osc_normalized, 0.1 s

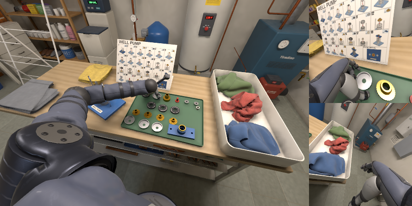R 517 -325 273, 0 0 -100, 100 0 0, 96, tips 15 -12 123, 21 106 124, 4 106 125, -13 107 122, -28 104 102. L 602 385 31, 32 -18 -93, -48 -88 0, 45, tips 15 -5 124, 14 -88 126, 6 -43 74, -10 -40 66, -21 -39 60. Base. Head 36 47. Camera 116 46 585, 55 40 -73, 59 -81 0

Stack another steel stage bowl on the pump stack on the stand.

[0.000, 0.000, 0.000, 0.000, 0.000, 0.000, -1.00, 0.000, 0.000, 0.000, 0.000, 0.000, 0.000, 0.000, 0.000, 0.000, 0.000, 0.000, 0.000, 0.000, 0.000, 0.000, 0.002, -0.002, -0.018, 0.000, 0.000, 0.000, 0.05, 0.000, 0.000, 0.000, 0.000, 0.000, 0.000, 0.000, 0.000, 0.000, 0.000, 0.000, 0.000, 0.000, 0.000, 0.000, 0.000, 0.000, 0.000, 0.000, 0.000]
